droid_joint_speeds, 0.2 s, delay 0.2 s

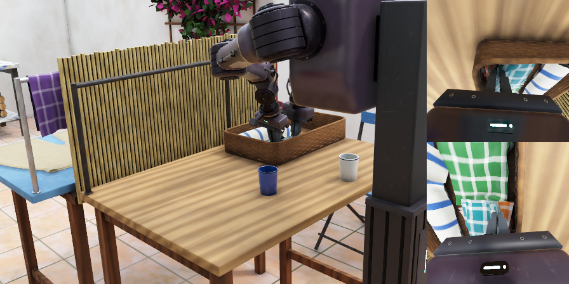R joints 93 60 -123 96 -53 -7 35, 483 -350 64, 14 -1 -99, -99 0 -14, 3. L joints 73 -19 -101 48 -53 -7 63, 485 -242 68, 13 -34 -93, 99 0 14, 8. Torso joints 794. Camera -588 998 583, 72 -63 -29, -67 -74 -5

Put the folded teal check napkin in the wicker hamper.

[0.00, 0.00, 0.00, 0.02, 0.00, -0.05, 0.01, 0.84, 0.00, 0.00, 0.00, 0.00, 0.00, 0.00, 0.00, 0.92, 0.000]
